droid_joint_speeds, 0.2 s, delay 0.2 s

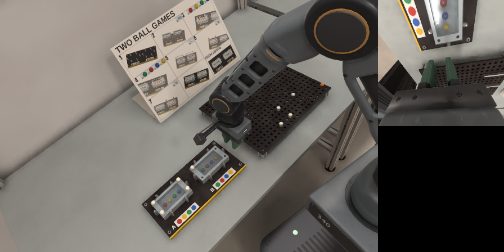R joints 67 26 121 0 33 -76, 210 -354 49, 0 0 -100, 17 -99 0, 22. Torso joints 503. Base. Camera 459 50 751, -19 -59 -78, -83 52 -19

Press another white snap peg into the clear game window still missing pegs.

[0.63, -0.17, 0.30, 0.00, -0.13, -0.63, 0.77, 0.000, 0.000, 0.000, 0.00]
